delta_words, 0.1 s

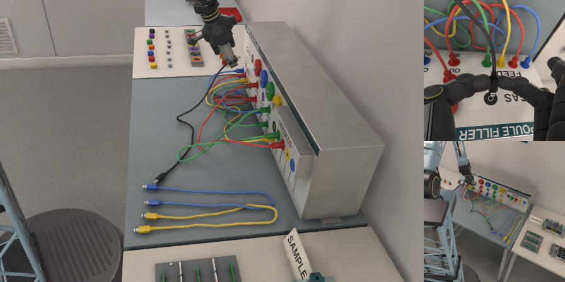R 82 562 1169, 40 90 20, -25 -11 96, 8, tips 0 -18 158, 30 94 176, 0 14 162, -30 94 177. Camera 1566, 2 62 79, 100 -3 0

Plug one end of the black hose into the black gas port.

R close 8t500512493i500500500m500480487r500499500
